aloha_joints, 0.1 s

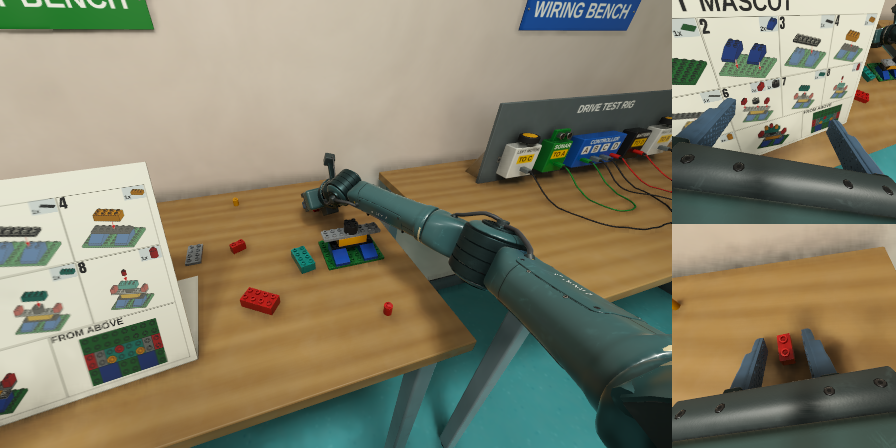R joints 72 21 -69 50 -133 38 26, 776 -172 23, 80 15 -59, 19 -98 0, 42. L joints 9 50 44 135 -96 99 2, 373 355 208, 74 -34 -57, -42 -91 -1, 110. Torso joints 249. Base. Camera 114 -27 415, 79 -25 -57, -30 -95 0
[0.152, 0.868, 0.766, 2.349, -1.667, 1.728, 0.030, 1.00, 1.248, 0.359, -1.209, 0.873, -2.319, 0.663, 0.455, 0.38, 0.249, 0.000, 0.000, 0.000]

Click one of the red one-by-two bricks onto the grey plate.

[0.151, 0.868, 0.766, 2.349, -1.667, 1.728, 0.030, 1.00, 1.248, 0.361, -1.209, 0.873, -2.309, 0.660, 0.443, 0.03, 0.249, 0.000, 0.000, 0.000]
